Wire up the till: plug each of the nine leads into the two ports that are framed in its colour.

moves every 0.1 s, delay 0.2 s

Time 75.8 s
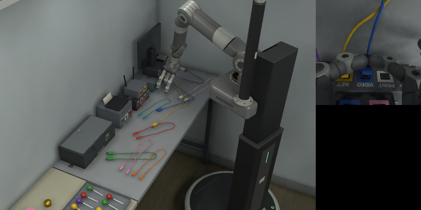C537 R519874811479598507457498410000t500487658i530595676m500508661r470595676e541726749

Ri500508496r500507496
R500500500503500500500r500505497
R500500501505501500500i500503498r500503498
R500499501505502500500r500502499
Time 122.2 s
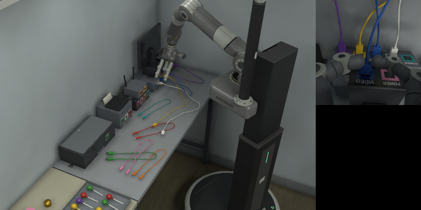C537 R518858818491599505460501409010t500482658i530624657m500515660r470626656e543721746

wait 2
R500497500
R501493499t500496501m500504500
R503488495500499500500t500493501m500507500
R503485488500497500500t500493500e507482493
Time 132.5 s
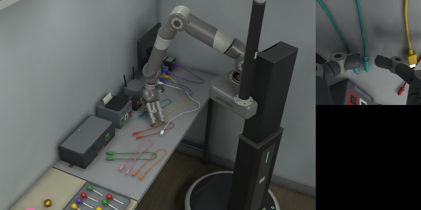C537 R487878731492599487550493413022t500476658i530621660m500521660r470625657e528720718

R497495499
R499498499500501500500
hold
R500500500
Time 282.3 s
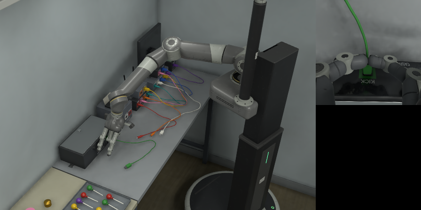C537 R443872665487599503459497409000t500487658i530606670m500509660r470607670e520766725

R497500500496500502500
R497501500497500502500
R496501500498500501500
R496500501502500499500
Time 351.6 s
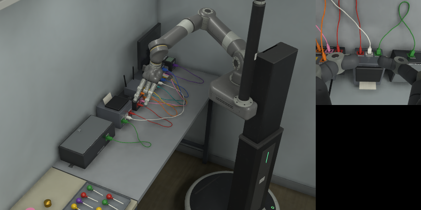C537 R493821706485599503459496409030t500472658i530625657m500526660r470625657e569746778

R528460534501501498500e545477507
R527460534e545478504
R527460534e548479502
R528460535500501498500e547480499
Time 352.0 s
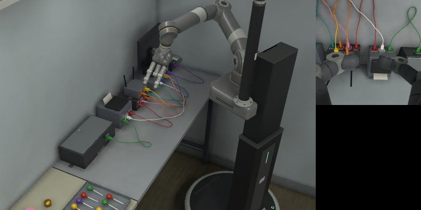C537 R505803720486599504458497409030t500472658i530625657m500526660r470625657e589737782

R527460534501501498500e544480496
R525462532501501499500e541482493
R521468527501501499500e534484492
R517474522e526487492
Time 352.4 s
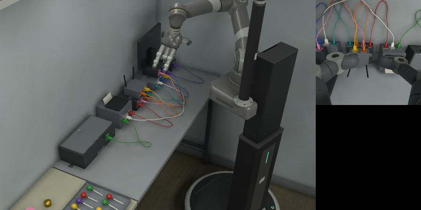C537 R518786735488599504457498410030t500472658i530625657m500526660r470625657e610729782

R511482515
R507489509
R503494505
R501498502
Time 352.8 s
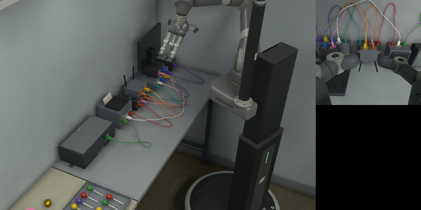C537 R525774744488599505457499410030t500472658i530625657m500526660r470625657e623724779

hold
hold
hold
hold
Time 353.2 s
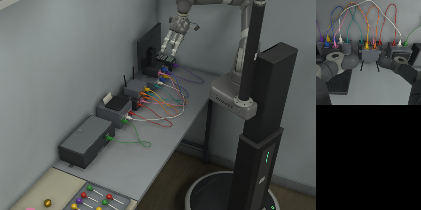C537 R526773745489599505456499410030t500472658i530625657m500526660r470625657e624723779

hold
hold
hold
hold
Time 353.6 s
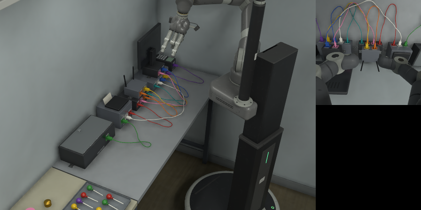C537 R526773745489599505456500410030t500472658i530625657m500526660r470625657e624723779

hold
hold
hold
hold
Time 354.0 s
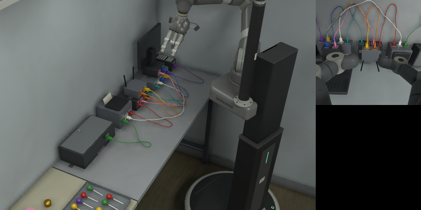C537 R526773745489599505456500410030t500472658i530625657m500526660r470625657e624723779

done
